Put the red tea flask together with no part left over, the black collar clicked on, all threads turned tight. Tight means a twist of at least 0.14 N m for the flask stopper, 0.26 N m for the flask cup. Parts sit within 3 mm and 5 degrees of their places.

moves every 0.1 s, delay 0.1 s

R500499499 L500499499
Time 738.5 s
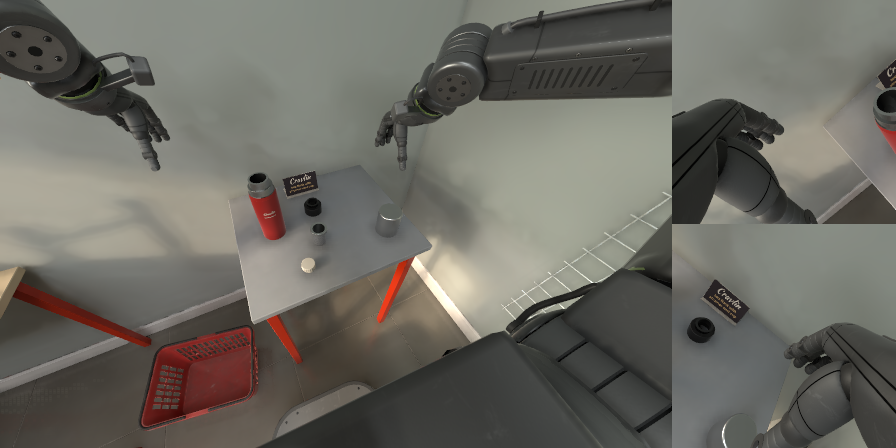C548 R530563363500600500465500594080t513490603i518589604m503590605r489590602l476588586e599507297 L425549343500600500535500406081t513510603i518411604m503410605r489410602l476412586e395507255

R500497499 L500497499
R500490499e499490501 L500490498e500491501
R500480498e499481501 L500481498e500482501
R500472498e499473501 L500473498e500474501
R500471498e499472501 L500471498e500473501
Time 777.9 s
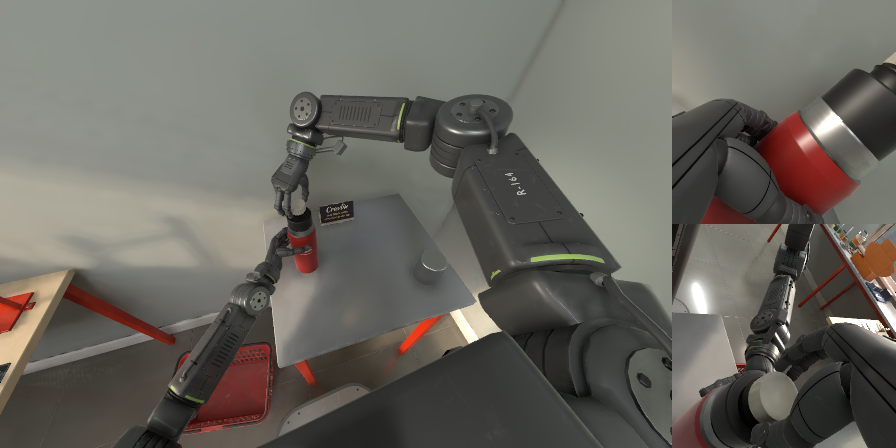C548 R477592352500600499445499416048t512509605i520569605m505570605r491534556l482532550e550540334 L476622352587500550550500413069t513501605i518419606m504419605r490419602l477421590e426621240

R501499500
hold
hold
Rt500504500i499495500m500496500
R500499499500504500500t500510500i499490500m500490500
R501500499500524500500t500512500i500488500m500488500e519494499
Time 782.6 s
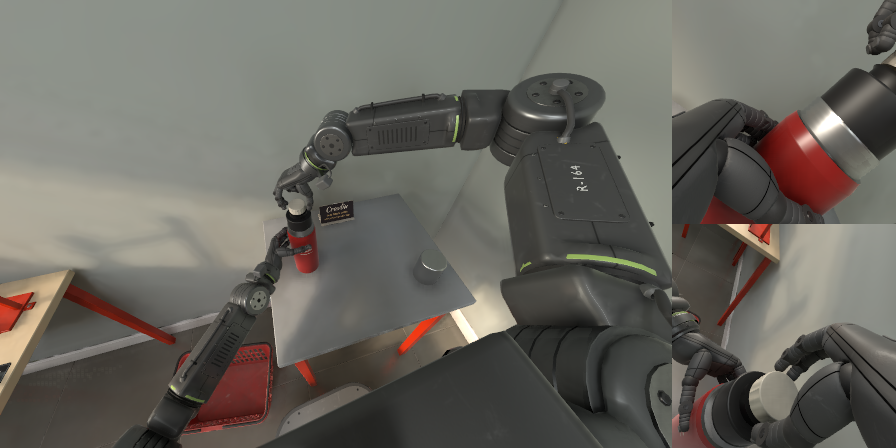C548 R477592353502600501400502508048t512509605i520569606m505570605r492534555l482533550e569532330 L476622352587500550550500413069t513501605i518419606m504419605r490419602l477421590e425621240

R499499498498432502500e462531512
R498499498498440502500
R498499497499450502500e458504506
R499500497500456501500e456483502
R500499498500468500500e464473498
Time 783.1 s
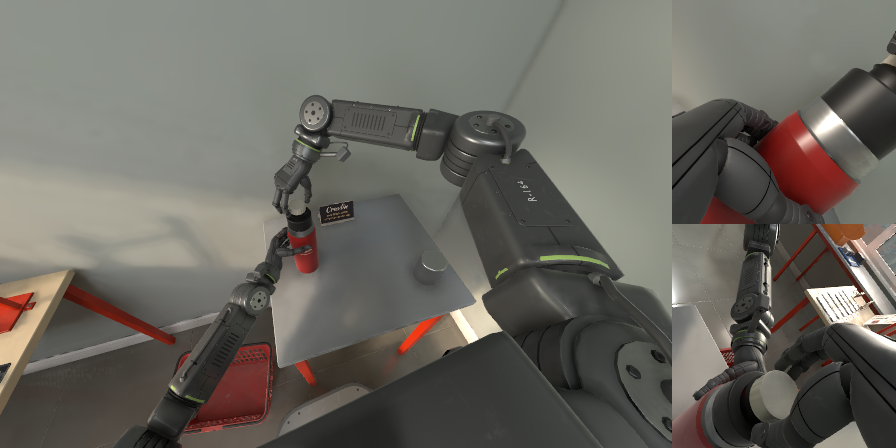C548 R477592353500600500430499428048t512509605i520569606m505570605r492534555l482533550e557545334 L476622352587500550550500413069t513501605i518419606m504419605r490419602l477421590e426621240

hold
R500498500
hold
hold
R500500499501500500500
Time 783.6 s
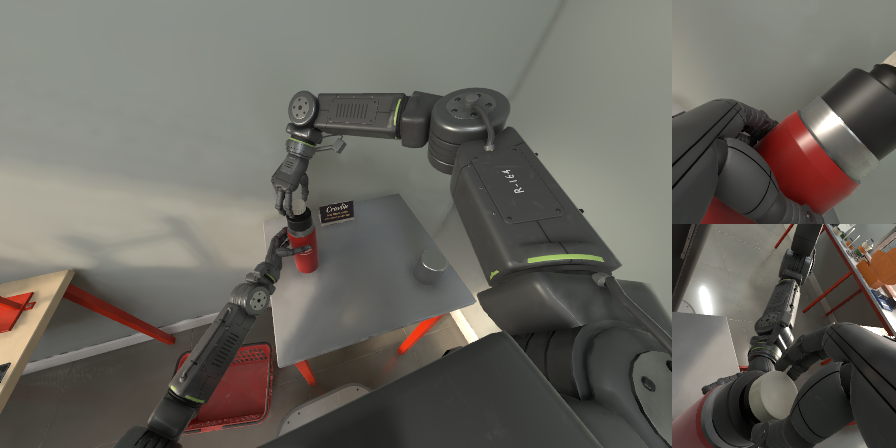C548 R477592353500600499447499415048t512509605i520569606m505570605r492534555l482533550e548538334 L476622352587500550550500413069t513501605i518419606m504419605r490419602l477421590e426621240

hold
hold
R500499499t500504500i500496500m500496500 Lt498470498l501502501
R500499499500504500500t500510500i500490500m500491500
R500499499500524500500t500512500i500488500m500488500
R500500499500546500500t500511500i500489500m500488500e538486495
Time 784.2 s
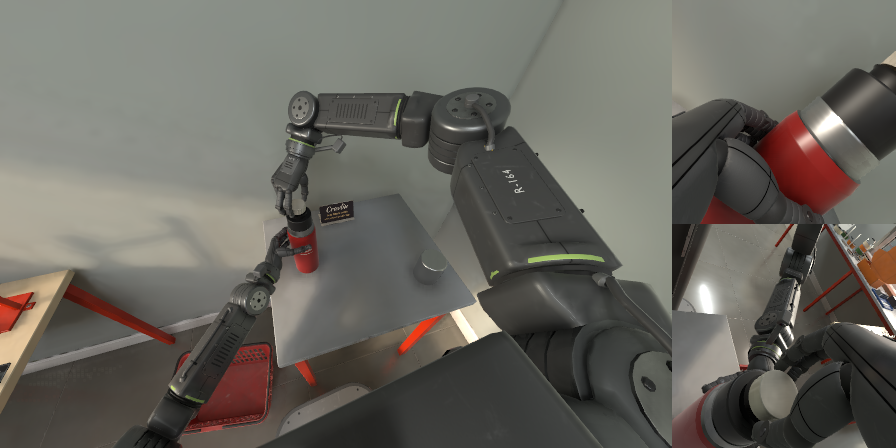C548 R477592353500600500447500415041t512512605i520566606m505566605r492534555l482533550e548538334 L476622352587500550550500413069t513501605i518419606m504419605r490419602l477421590e426621240

R501500499500563500500t501502499i499498499m500500499
R501500499500570500500t502511497i498495498m500498498r500500498l500500498
R500500499500573501500t503519495i498492497m500495497
R498499498500571502500t503520496i498490498m500493498r500500497l501500498
R498498497500559503500t503520496i498488498m500492498l501500498
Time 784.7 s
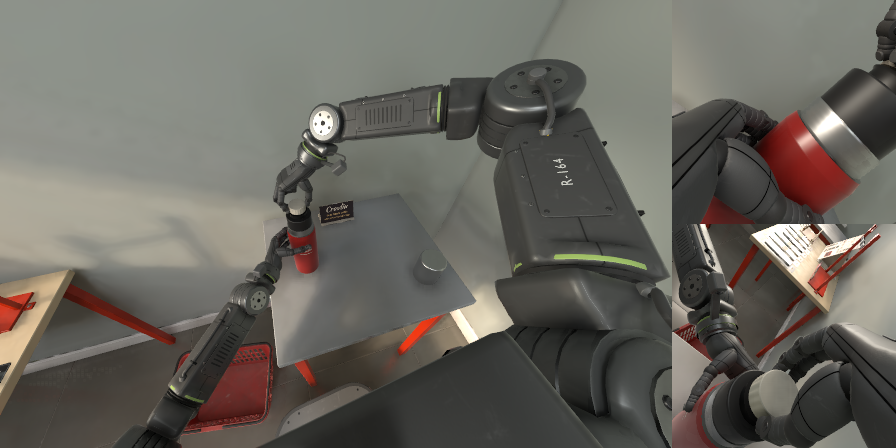C548 R477592353502600500401502483033t512516604i520562605m505562605r492534554l482533549e563527330 L476622352587500550550500413069t513501605i518419606m504419605r490419602l477421590e425621240

R500498497500546502500r500500498e466437471
R501499499500538501500r500500498l500500498e471460479
R501499499500534500500r500500498l500500498e481480488
R500500499500541500500e495502502
R499500499501554500500r500500498l500500498e500524516
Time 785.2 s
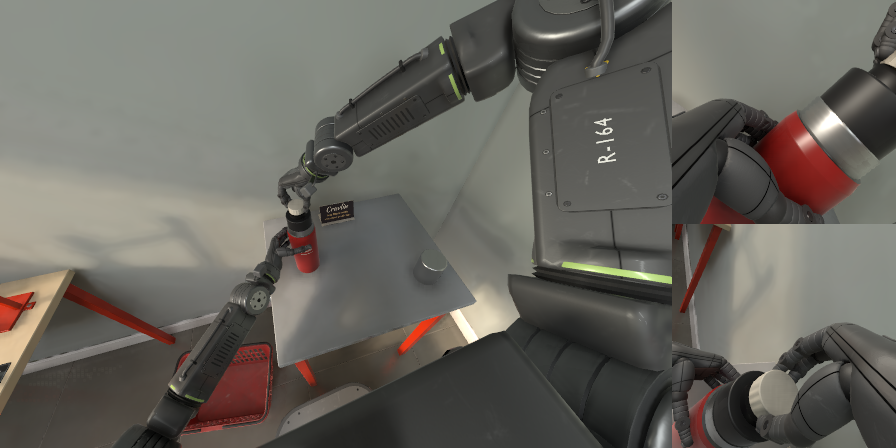C548 R477592353501600499415501552033t512516604i520562606m505562605r492534551l483533546e554504320 L476622352587500550550500413069t513501605i518419606m504419605r490419602l477421590e426621240

R499499501502566501500e494535523
R499499502502572501500
R499499501501574501500r500501498l500501499e452510506
R499499499501574500500e435494492
R499499497501573499500e429490484
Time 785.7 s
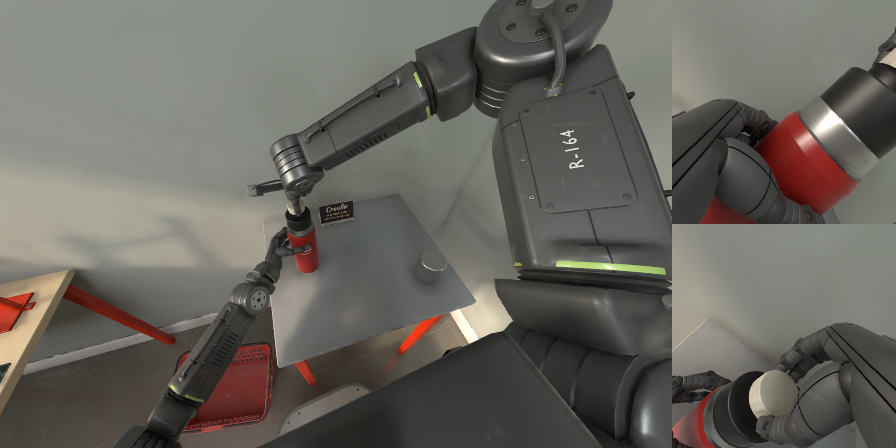C548 R477592353499600499488501599033t512516604i520562605m505561605r492534549l482533544e547512325 L476622352587500550550500413069t514501605i518419606m504419605r490419602l477422590e425621240

R500499497501573498500e427491477
R500499497500558499500r499501499l500501499e443497480
R499499498500536499500
Ll499501500
Rt503517496i499490498m500494498r500501499l500501500
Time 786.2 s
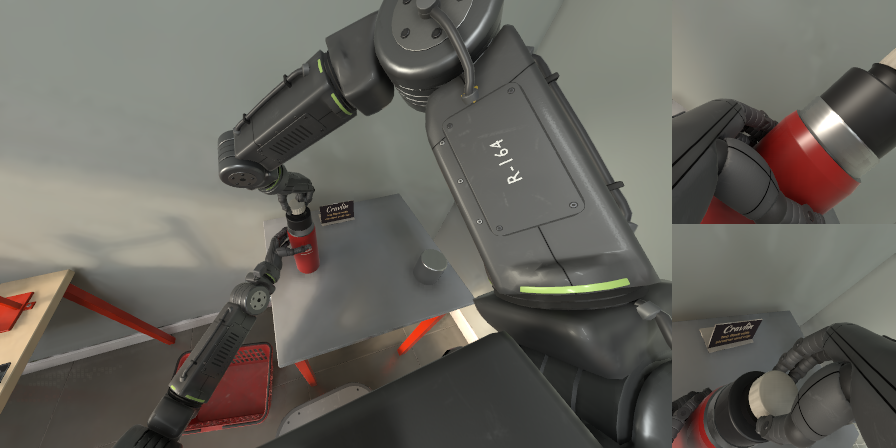C548 R477592353500600500571500570033t512516604i520562606m505561605r492535547l482534543e524509319 L477621352587500550550500413069t514501605i518419606m504419605r490419602l477422591e426621240

Rt503514497i499492498m500495499
hold
Rt502510498i499494499m500497499
Rt501503500i500498500m500499500
Rt500499500i500501500m500501500
Rt500499500i500501500m500501500
R501499499500495500500t500498500i500502500m500502500
R501499500500474500500t500498500i500502500m500502500
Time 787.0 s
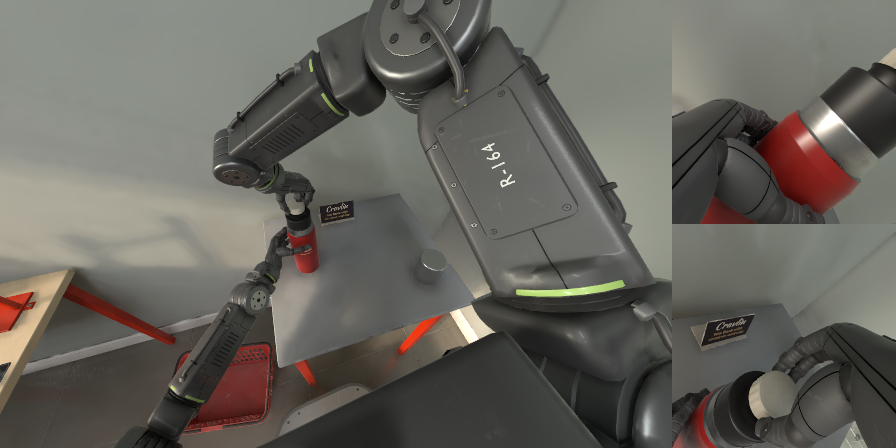C548 R477592353500600500574500567036t512514605i521564606m505563605r492536547l482535543e522509318 L476621352587500550550500413069t514501605i518419606m504419605r490419602l476422590e426621240

R501500500500451500500t500494500i500506500m500506500r500499501l500499501
R501500498500435500500t501495500r500500503l501497503e556500517
R501499497500429501500t501497500i499504500r500497504l500499502e570512523
R500499498500428501500r500499505l501499505e581531528
R501499499500428501500r500499503
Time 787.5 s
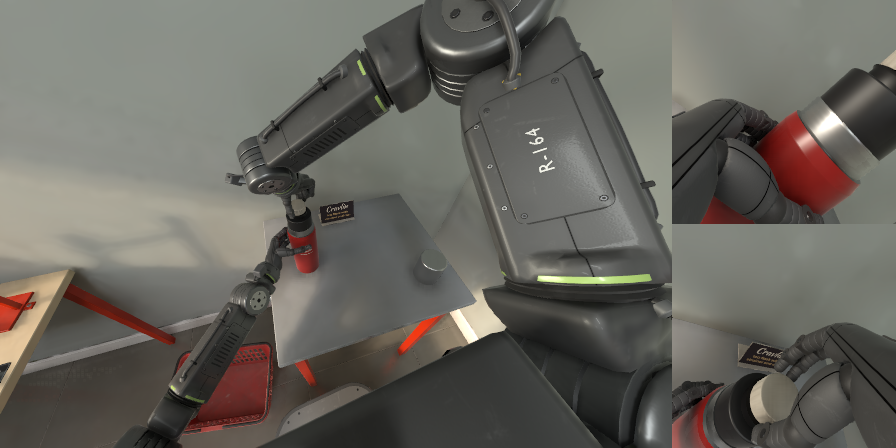C548 R477592353501600499517500599048t512509605i520569606m505569605r492535549l482533545e537508322 L476622352587500550550500413069t513501605i518419606m504419605r490419602l476422590e426621240

R501499499500428501500r500500502l500500502
R501499499501428501500r500500502l500500501e558532507
R501499499501432501500l500500502
R500499501501437502500r500500502e532537507
R499499501500439502500r500500502e522553511
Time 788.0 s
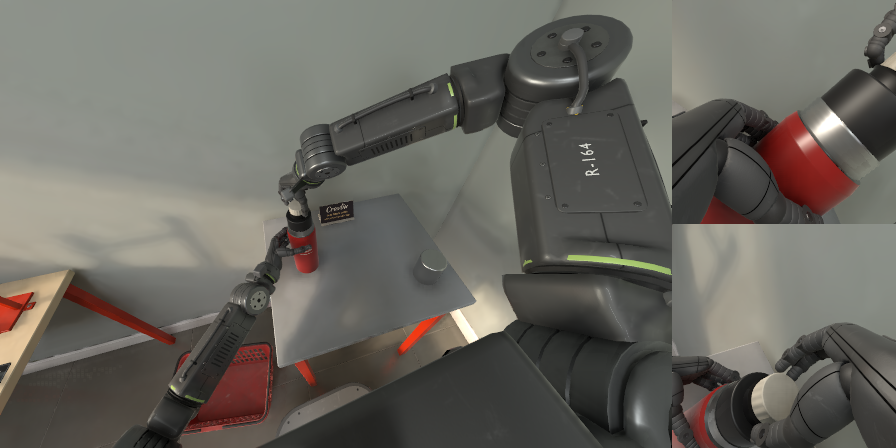C548 R477592352502600499423502564048t512509605i520570606m505569605r492534553l482533548e564521328 L476622352587500550550500413069t513501605i518419606m504419605r490419602l476421590e426621240

R499499501500438502500
R501500500499434501500
R501499499499431501500
R499499498498432502500e461528511
R498499498498441502500
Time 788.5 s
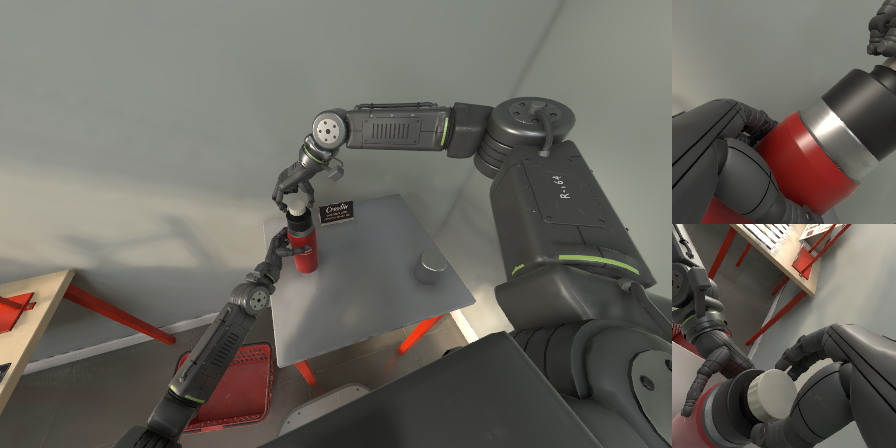C548 R477592353502600501403502477048t512509605i520570606m505569605r492534555l482533550e566541332 L476622352587500550550500413069t513501605i518419606m504419605r490419602l476421590e425621240

R498499497499450502500e456502506
R499499497500457501500e455481502
R500498498501470500500e465474499
hold
hold
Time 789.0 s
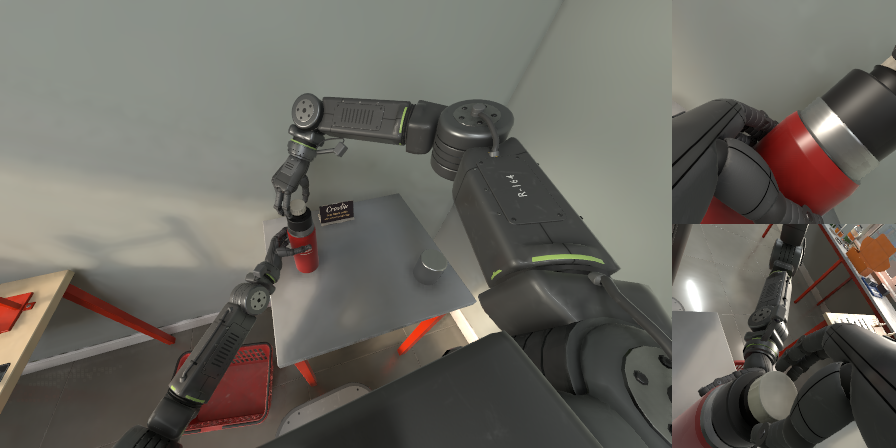C548 R477592353499600499444499417048t512509605i520570606m505569605r492534555l482533550e550540334 L476621352587500550550500413069t513501605i518419606m504419605r490419602l476421590e426621240

hold
hold
R500500499500500500500
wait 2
Rt500505500i500496500m500495500
R501500498500504500500t500511500i500490500m500489500
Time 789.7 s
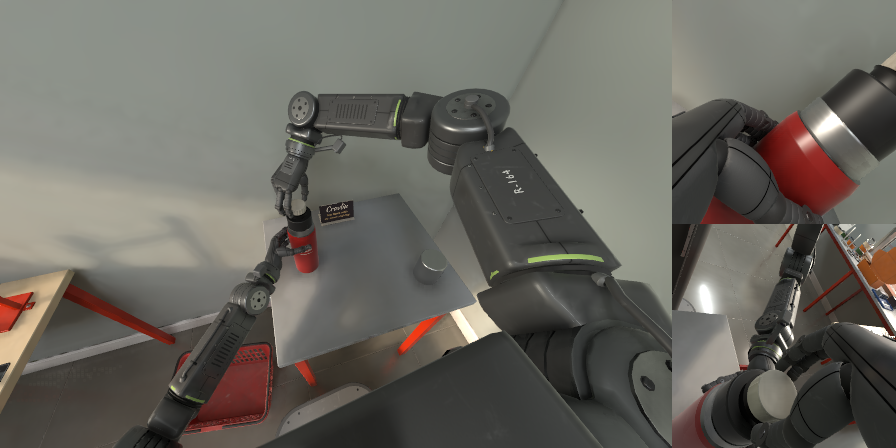C548 R477592353500600500447500415048t512509605i520570606m505569605r492534555l482533550e548538334 L476621352587500550550500413069t513501605i518419606m504419605r490419602l476421590e426621240

R501500498500522500500t500512500i500488500m500488500e518493499
R501500499500544500500t500511500i500489500m500490500
R501499499500560500500t501504499i500498499m500498499e544478492
R501500499500567500500t503515497i499494498m500494497r500500498l500500498
R501500499500569501500t504525492i498489496m500490495e531462484 Lt500470498i499515501r500506501l501501501
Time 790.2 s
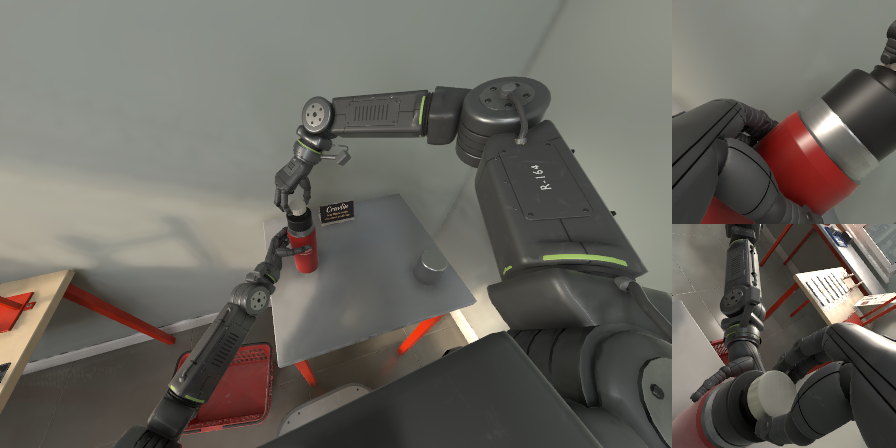C548 R477592353501600500413501450034t511515605i520562606m505561606r492534555l482533550e558534333 L476622352587500550550500413069t513501605i518419606m504419605r490419602l476421590e426621240

R499499498500568502500t504527492i498486497m500488496r500500497l501500498
R499498497500557502500t504527492i498485497m500486496l501500498
R499498497500545502500r500500498
R500499498500536501500r500500498l500500498e467451476 Lr501505501l500502501
R501499499500532500500r500500498l500500498e475469483
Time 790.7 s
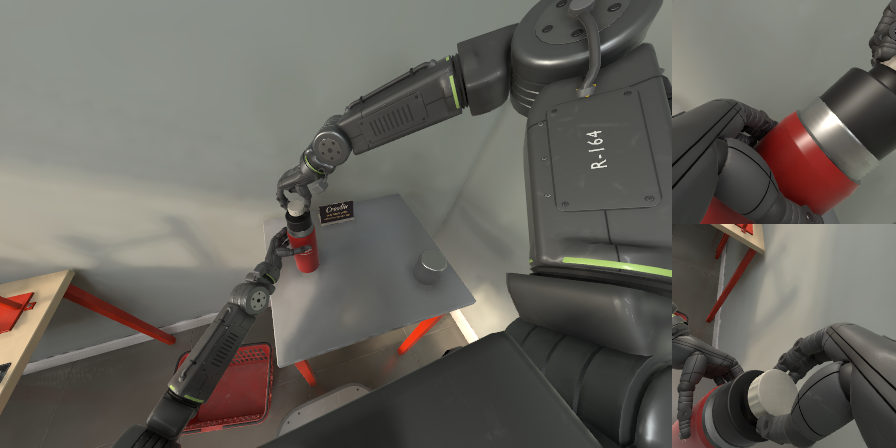C548 R477592353500600500406501533032t512516604i520562606m505560605r492534552l483533547e560512324 L476622352587500550550500413069t513501605i518419606m504419605r490419603l477421590e425621240

R501500499500536500500e487489494
R500500499501544500500i498485496r500500498l500500498e497508506 Lm500509500r500504500
R499499500502552501500e499523515
R498499501502560501500e492533521
R499499501502562501500t505528491r500501498l500501499e477527517
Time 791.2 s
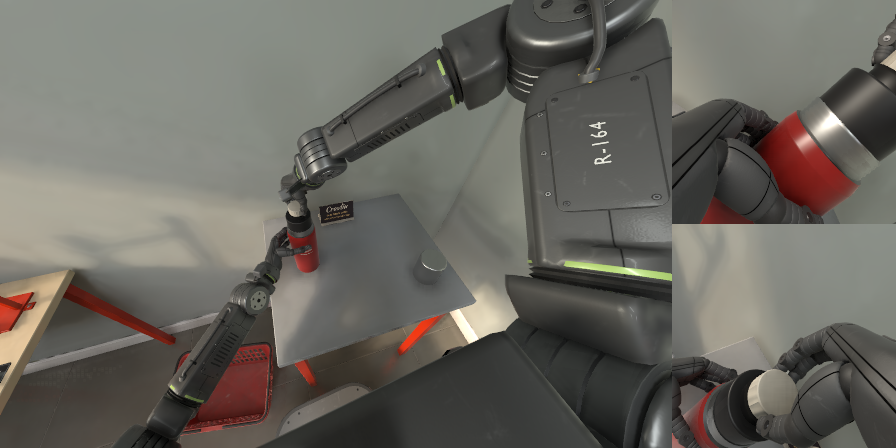C548 R477592353501600499442501581032t512516604i520561605m505560605r492534549l482533544e554507322 L476621352587500550550501413069t513501605i518420606m504419605r490419603l477421590e425621240

R499499500501555500500
R499499498501545500500e463502501
R499499498501538499500
R500499498501535499500e462492492
R500499499501535499500t509528492m499487495r499501499l500501499e461491489
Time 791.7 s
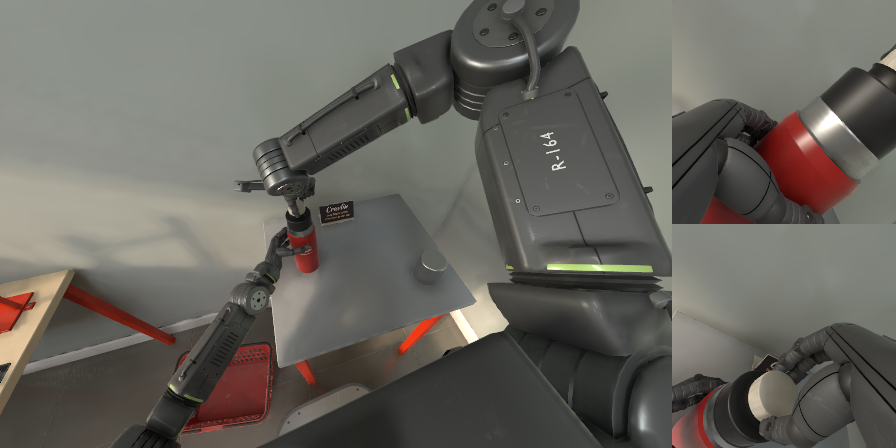C548 R477593353500600500510500600032t508516604i521561605m506560605r492535548l482534543e544513326 L476622352587500549549500413069t513501605i518419606m504419606r490419602l477421590e425620240

R500498499500532500500
R500498499500523500500t513528492
hold
Rt514528491r500501500
hold
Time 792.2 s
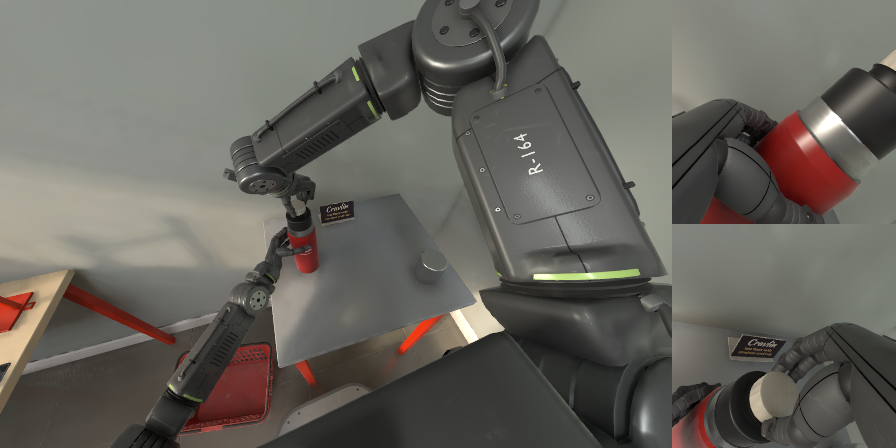C548 R477593353500600500542500591032t507516604i521560605m505561605r491535547l482535543e533511323 L477621352587500549549500413069t513501605i518420606m504419606r490419602l477422590e425620240

R501499499500500500500t515529491m499486495 L501499499500500500500
hold
hold
hold
hold
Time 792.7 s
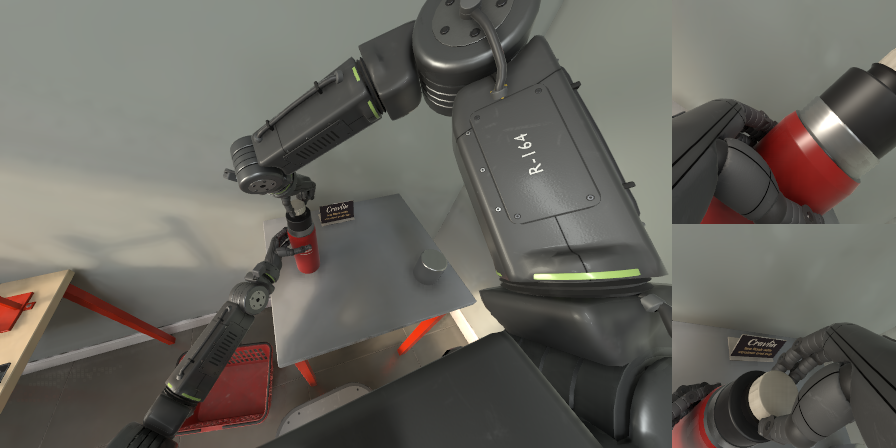C548 R478592353500600500542500591032t510516604i521561605m504560605r491536547l482535543e533511323 L477621352588500548548500412069t513501605i518419606m504419606r490419602l477422591e424620241

Rt508517497i498492499m500493498
Rt500502500i500499500m500499500
Rt499499500i500501500m500501500
R500498499500500500500t499499500i500501500m500502500
R500490499500499500500t500499500i500502500m500502500
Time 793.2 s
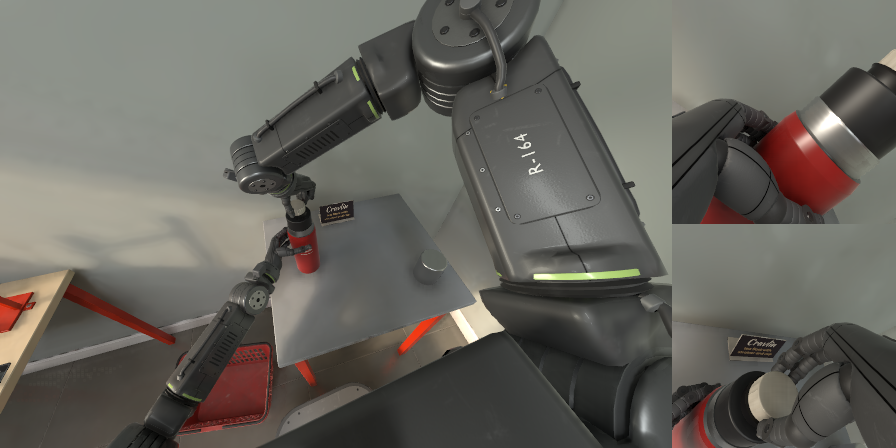C548 R477592353500600500542500591035t510514605i521562606m504562606r491536547l482535543e533511323 L477621352587500549549500413069t513501605i518420606m504419606r490419602l477422591e424620241

R504481499500496500500t500498500i500503500m500503500
R521478497500490500500t502493500i500508500m500507500r500500501l500499501e525476489 Lt500469498r500505501l499502501
R543482495500485500500t502489500i499512500m500512500r500498505l501498504e547472487
R562493493500481500500t502486500i499516500m501516500r500499504l500499503e569483491
R572504491500479500500t502485499i499517499m501518499r500497504l501498503e583499495 Lr500504500
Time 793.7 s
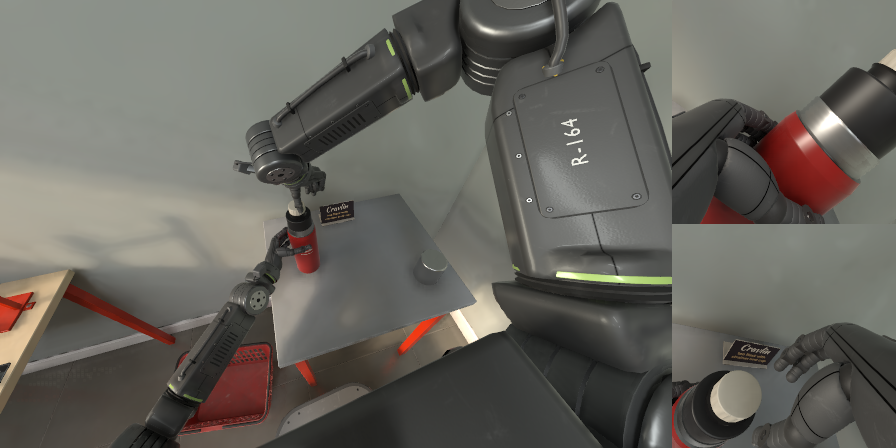C548 R486586352500600500531500595053t511506605i521572606m504571606r491535550l482534545e541505320 L477621352587500549549500413069t513501605i518420606m504419606r490419603l476422591e425620240

R575513491500478500500t501486498m501516499r500499504l500499504e595520497
R575518491500478500500i500509498r500499504e604540494
R573522490500478500500i500504499r500501503e611561485
R573524490500478500500r500500501e613582469
R572527490500478499500r500500501l501500501e605598451
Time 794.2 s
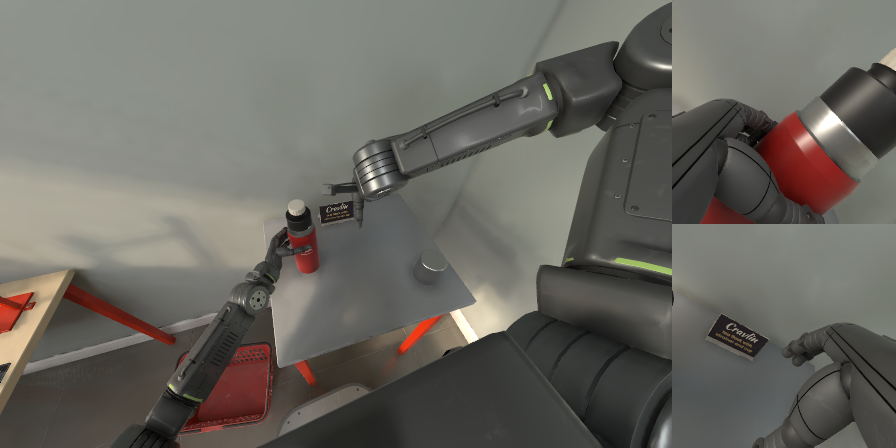C548 R517592349499600500498500600080t512490603i520589604m506590605r492534555l482533549e582514317 L476621352587500549549500413069t514501605i517420606m504419606r489419602l476422591e425620240

R572529490500479499500e591600431
R571532491500479499500e570592416
R570534491500479499500e550570411
R568537491501478499500e533545414
R568540492501478499500e520525425 Lt499469498i500515501l501501500
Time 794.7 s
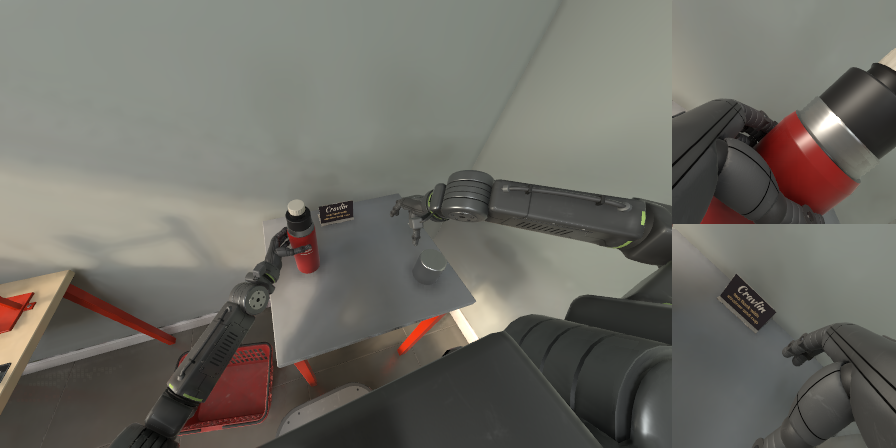C548 R546605345499600499466501594080t512490603i520589604m506590605r492534556l482532550e618553289 L476621352587500549549500413069t514501605i517420606m504419606r489419602l476422591e424620241

R564546493501478499500e511512443
R556551494501479499500
R540553495501482499500e503492488
R526549497501487499500e500488508
R512534498501492499500e500489512
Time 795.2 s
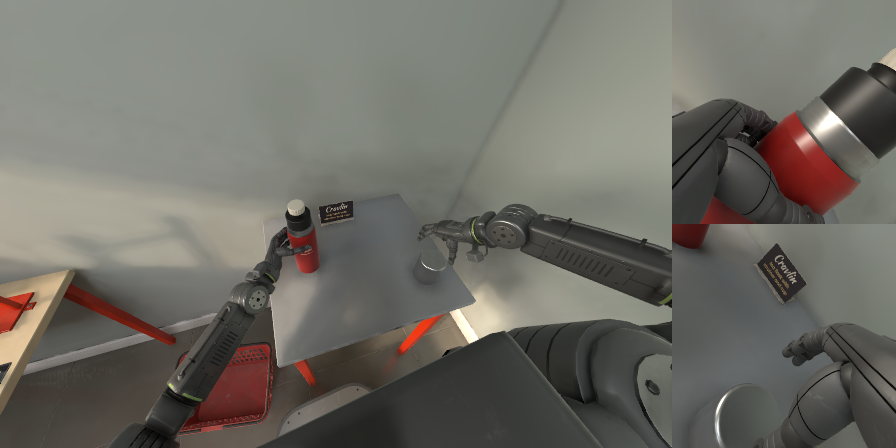C548 R569626343499600500440500580080t512490603i520589604m506590605r492534556l482532550e623559267 L476622352587500549549500413069t514501605i518420606m504419606r489419602l477422591e424620241

hold
hold
hold
Lt497469498r501505500l499500500
hold
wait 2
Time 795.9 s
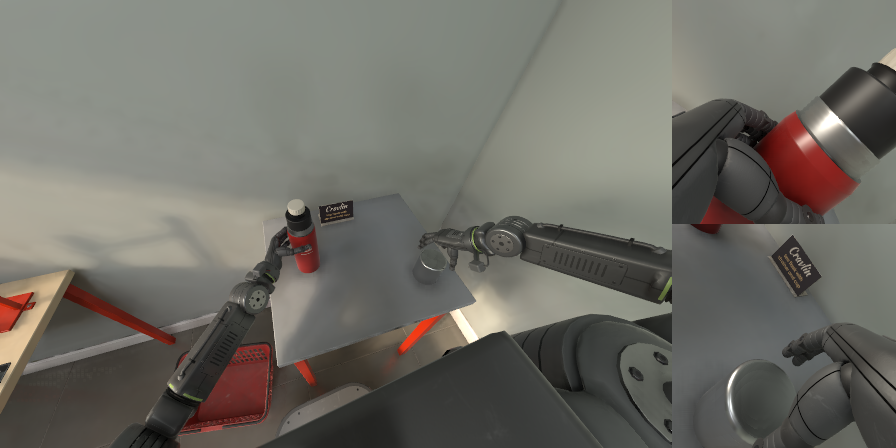C548 R572632343500600500436500577080t512490603i520589604m506590605r492534556l482532550e623556270 L476621352587500549549500413069t513501605i518420606m504419606r490419602l476422591e424620241

R498499499
hold
R498499499
hold
hold
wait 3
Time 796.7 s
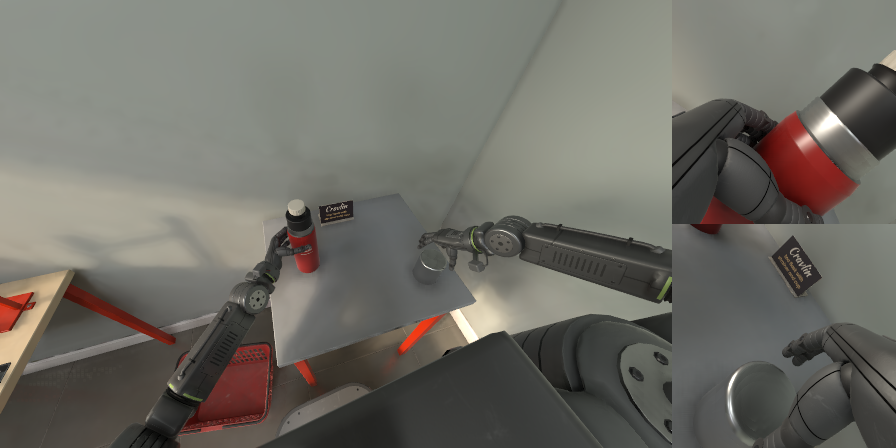C548 R571632343500600500436500577080t512490603i520589604m506590605r492534556l482532550e623556270 L476621352587500549549500413069t513501605i518420606m504419606r490419602l476422591e424620241

hold
hold
hold
hold
hold
hold
hold
Lt499469498r500505501
hold
hold
hold
hold
hold
hold
hold
hold
hold
Lt500469498r500504500
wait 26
R499506499
R499511499e499493511
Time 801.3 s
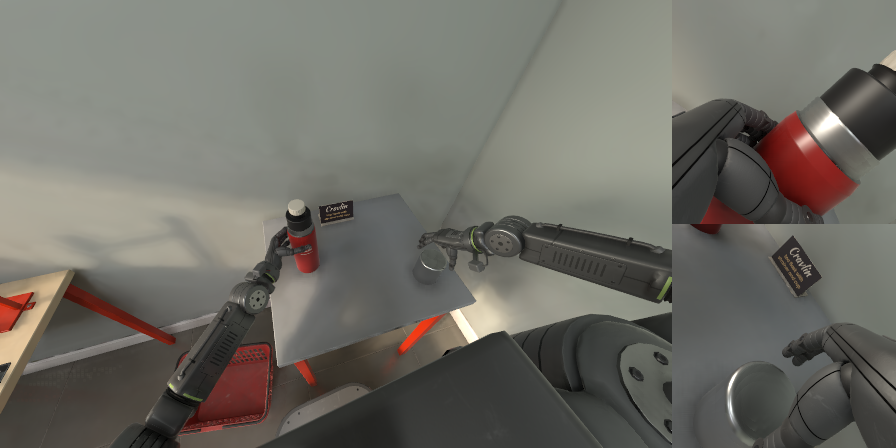C548 R571632343500600500436500577080t512490603i520589604m506590605r492534556l482532550e623556270 L476621352587500549549500413069t513501605i518420606m504419606r490419602l476422591e424620241

R499513499
R499509498 Lt501468498i500514501r500505501l499500500
R499505499
hold
hold
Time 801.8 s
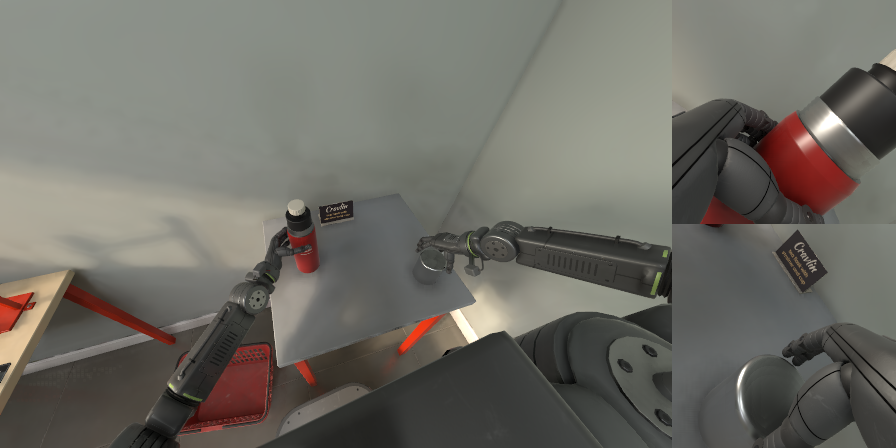C548 R571637343500600500436500577080t512490603i520589604m506590605r492534556l482532550e623554273 L476621352587500549549500413069t513501605i518420606m504419606r490419603l476422591e424620241

hold
hold
hold
hold
Lt500468498r501504500
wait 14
Lt499468498l501500500
hold
hold
hold
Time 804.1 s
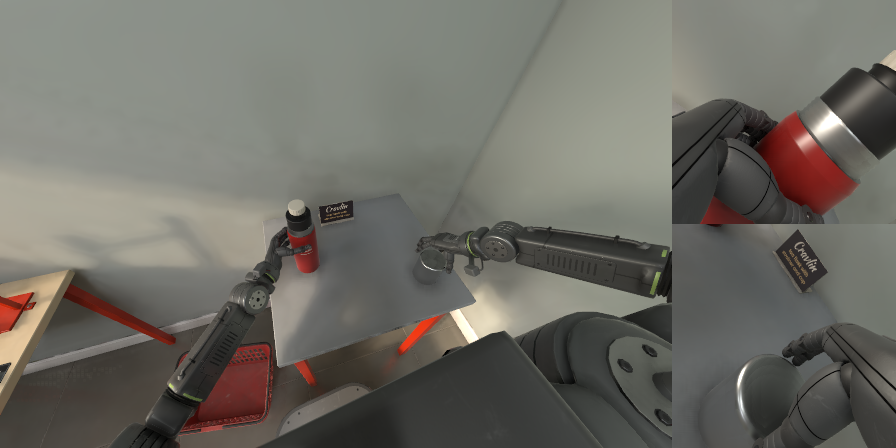C548 R571637343500600500436500577080t512490603i520589604m506590605r492534556l482532550e623554274 L476621352587500549549500413069t513501605i518420606m504419606r490419602l477421590e424620241

hold
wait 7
Lt501468498r500505501l499501500
hold
hold
hold
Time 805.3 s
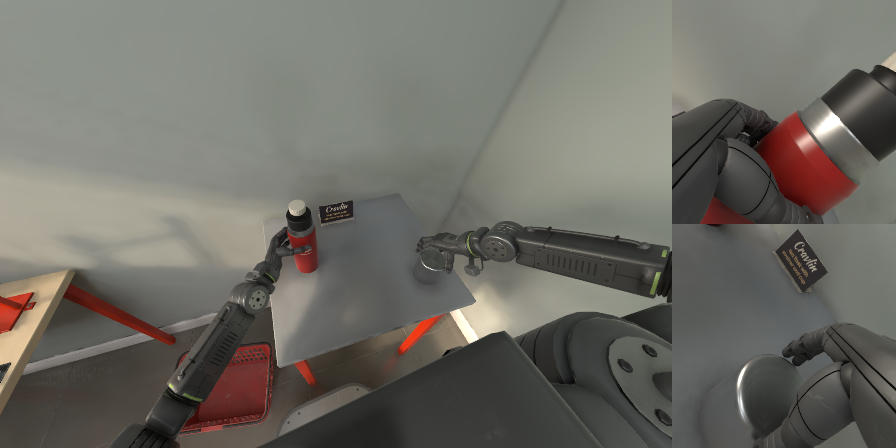C548 R571637343500600500436500577080t512490603i520589604m506590605r492534556l482532550e623554274 L476621352587500549549500413069t513501605i518420606m504419606r490419603l477422590e424620241

hold
hold
hold
hold
Lr500503500
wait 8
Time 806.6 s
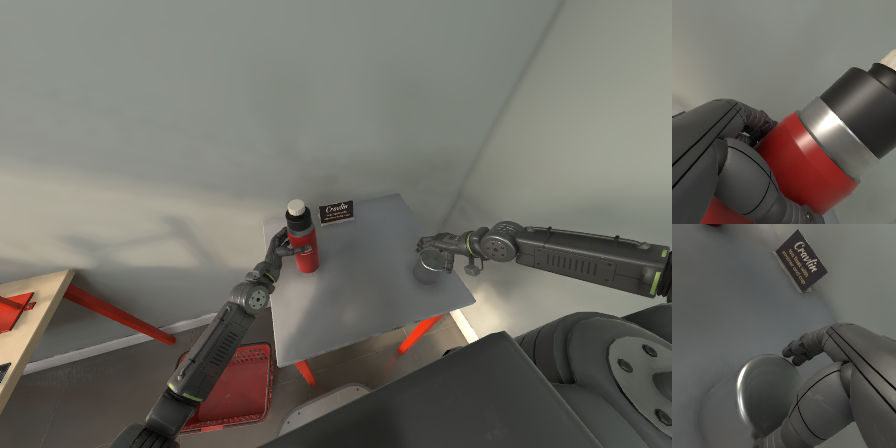C548 R571637343500600500436500577080t512490603i520589604m506590605r492534556l482532550e623554274 L476621352587500549549500413069t513501605i518420606m504419606r490419603l477422591e424620241

hold
hold
Rt500508501i500494501m500496500
R500499498t500514501i500488501m500491500
Rt500515502i500485501m500487501
Rt500508500m500487500
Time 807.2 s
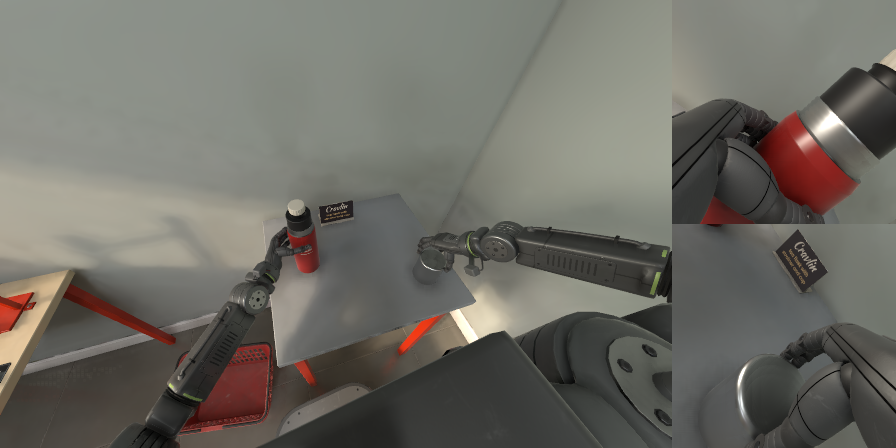C548 R571637343500600500436500577072t512498604i520582605m506584605r492534556l482532550e623554274 L476621352587500549549500413069t513501605i518420606m504419606r490419602l477422591e424620241

Rt501505501i499498501m500500501
R499497499t501512501i499497501m500501500r500500498l500501499
R499489499500498500500t501516501i499494501m500498500l500500498
R497478499500495500500t500515501i499492501m500495500r500500497
R492459500500488500500i499491501m500494500l501500498
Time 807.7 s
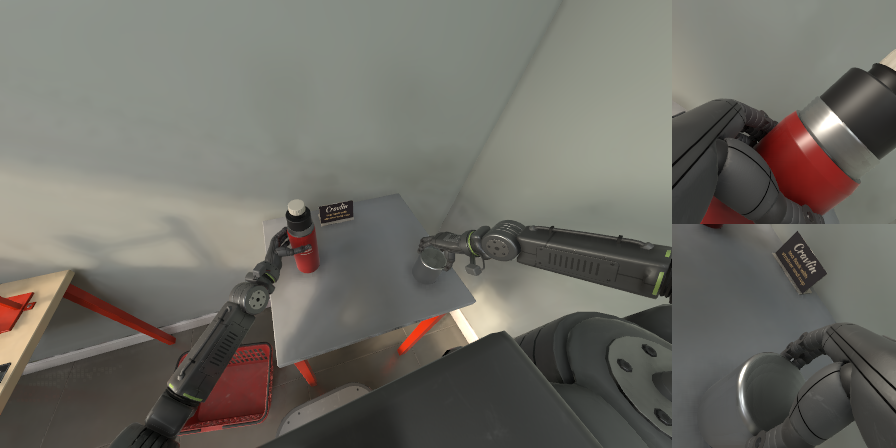C548 R571635343500600500435500576070t513500604i520582605m505583605r492534554l482533549e623554273 L476621352587500549549500413069t513501605i518420606m504419606r490419602l476422591e424620241

R485443500500481500500r500500498l501500498e501500492
R474432501500475500500i499491501r500500498e500502500
R465429502500472501500r500500498l500500498
R457431503500471501500
R451435503500471500500r500500498l500500498
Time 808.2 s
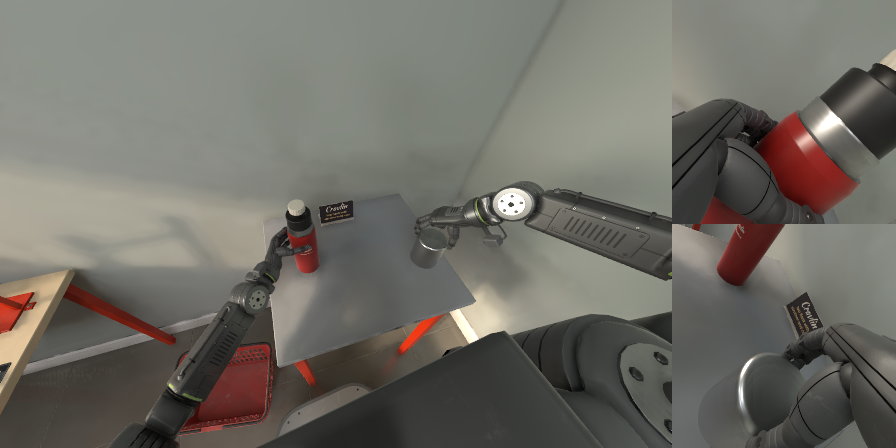C548 R562611344500600500415500553070t512499604i520582605m505582605r492533551l482533546e623554271 L476621352587500549549500413069t513501605i518420606m504419606r490419602l476422591e424620241

R446439504500472500500
R442442504500472500500
R439445505499472500500r500501498l500501499
R437448504499472500500
R434451505500472501500
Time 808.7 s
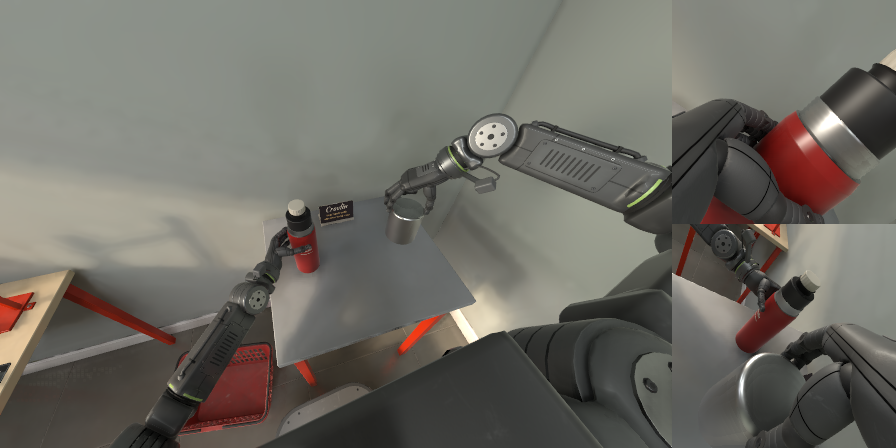C548 R539586346501600500401501514070t512499604i520582605m505582605r492534549l482533544e617549292 L476621352587500549549500413069t513501605i518420606m504419606r490419602l476422590e424620241

R432454505500472501500e451472559
R430457505500472501500
R429460505500472500500r500501499l500501499
R427465505500472501500e429472546
R425470505501472501500e423472539
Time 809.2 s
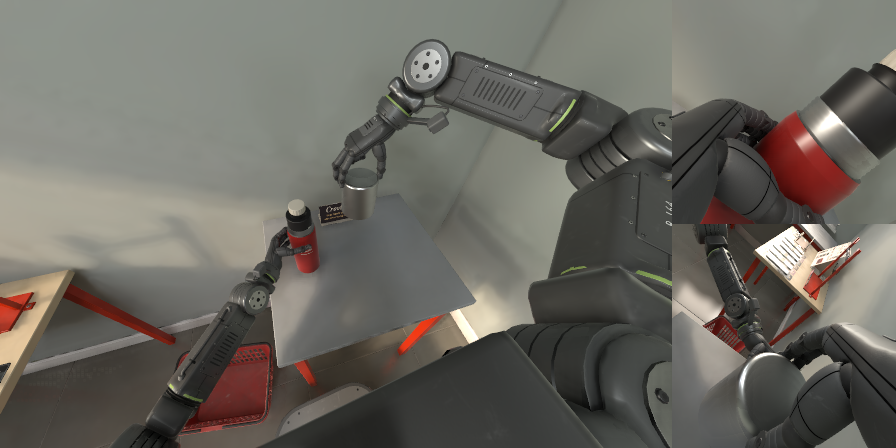C548 R511567349501600499404500472070t512499604i520582605m505582605r492535548l482534543e596538317 L476621352587500549549500413069t513501605i518420606m504419606r490419602l476422590e425620240

R423479505501472501500e417472531
R424490505501473500500e413480524
R438510503501477500500r499501500e426495518
R456526502501483500500e448509512
R477526501501490501500e472512507
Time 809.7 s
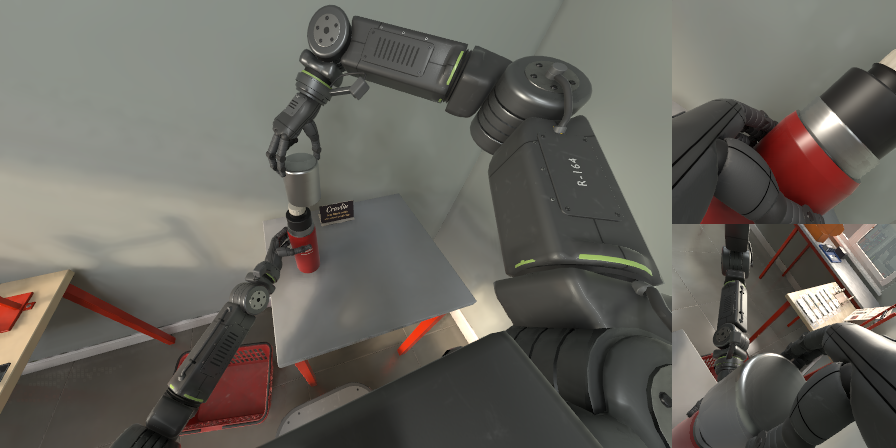C548 R481563352501600499422500438070t512499604i520582605m505582605r492535547l482535543e562528331 L477621352587500549549500413069t513501605i518419606m504419606r490419602l476422591e425620240

hold
R499505499
hold
hold
hold
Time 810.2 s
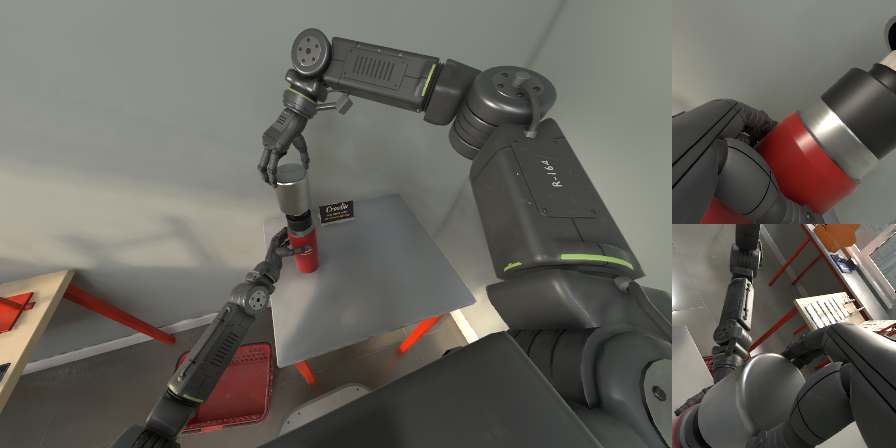C548 R477568352500600500426500433070t512499604i520582605m505582605r491536547l482535543e555531332 L476621352587500549549500413069t513501605i518420606m504419606r490419602l477422590e425620240

hold
hold
R502500499
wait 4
R500501499501500499500 Lt499468498r501504500l499500500
R500503500
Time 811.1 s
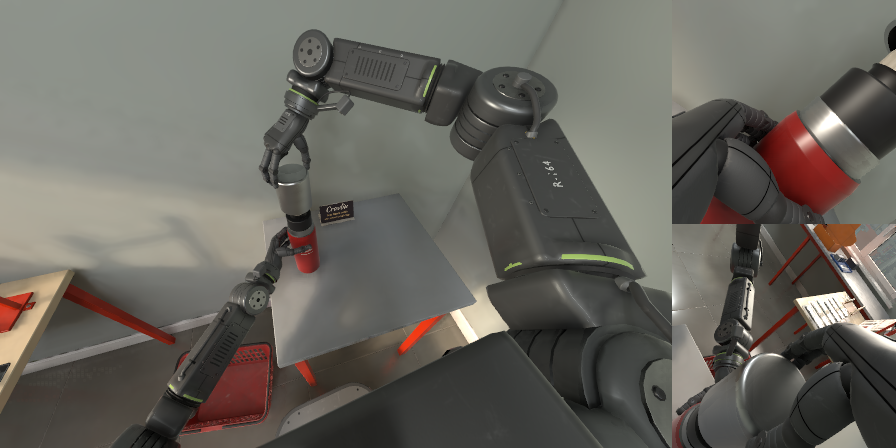C548 R477568352500600500426500433070t512499604i520582605m505582605r491536547l482535543e556531332 L476621352587500549549500413069t513501605i518420606m504419606r490419602l477422590e425620240

R500507500
R500511499501500500500
R501519499
R501526499
R501531499 Lr500505501
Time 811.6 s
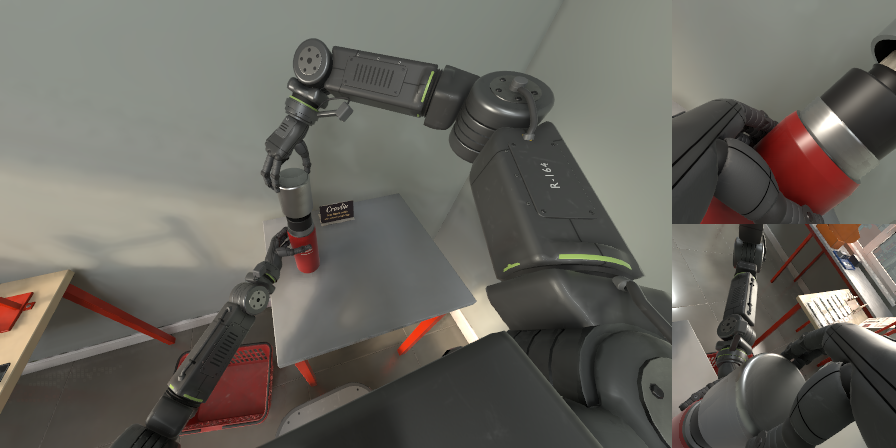C548 R477572353501600501426501433070t512499604i520582605m505582605r491536547l482535543e556533333 L477621352587500549549500413069t513501605i518420606m504419606r490419602l476421590e425620240

R501532499e500513503
R500529498
R500524498
R500519498
R500513499
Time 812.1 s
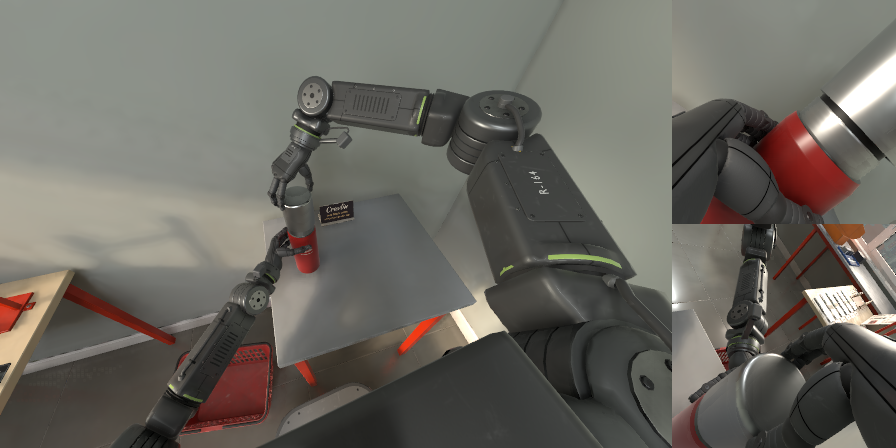C548 R478586353501600501426501433070t512499604i520582605m505582605r491536547l482535543e557539334 L477622352587500549549500413069t513501605i518420606m504419606r490419603l476421590e425620240

R500507499
R500503499
hold
Rt502514501i499490502
Lr500504500
hold
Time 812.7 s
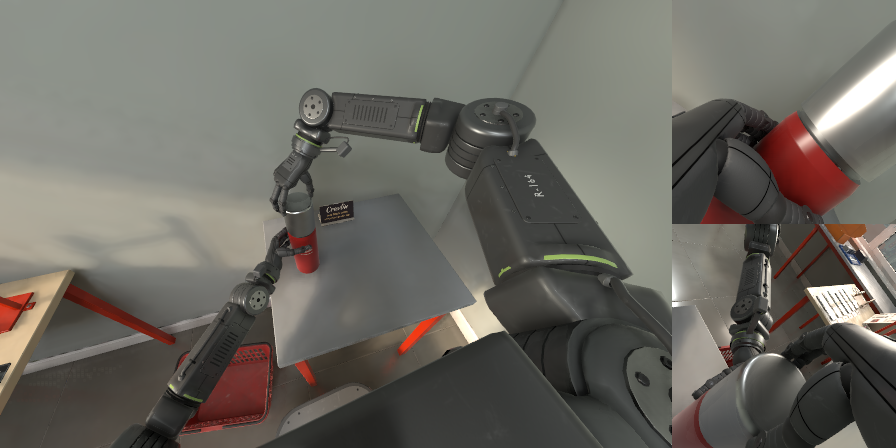C548 R478589353500600501426501433070t512500604i520582605m505582605r491536547l482535543e557541334 L477622352587500549549500413069t513501605i518420606m504419606r490419603l476421590e425620240

R500500498500512500500t501522500i499486501m500491500
R500500498500532499500t502532497i498480501m500486499e522489495
R501500498500551499500t502533497m500485499
R501500498500562500500e532468487
R500500497501564501500
